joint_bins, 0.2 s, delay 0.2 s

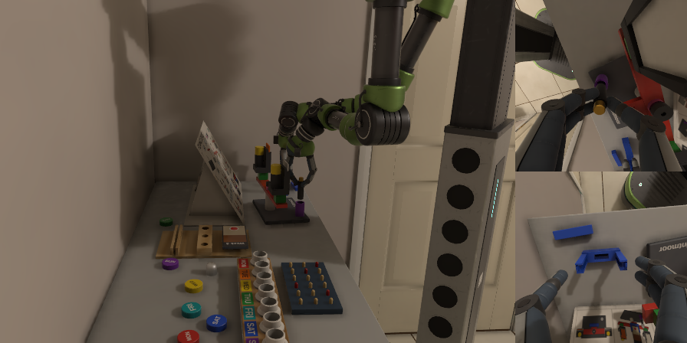R joints -15 14 67 -39 -66 -105, 570 -157 94, 0 0 -100, -67 75 0, 97, tips 0 -58 146, 12 56 147, -12 56 147. L joints -39 -11 103 -33 -72 -118, 378 48 134, -4 -1 -100, 95 31 -4, 10, tips 0 15 145, 12 -11 146, -12 -13 147. Torso joints 803. Base. Camera -334 1276 578, 56 -78 -28, -81 -59 2

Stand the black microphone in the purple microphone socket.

128 128 128 128 128 128 196 128 128 128 128 128 128 128 128 128 128 128 125 128 130 129 0 128 128 128 128 128 128 128 128 128 128 128 128 128
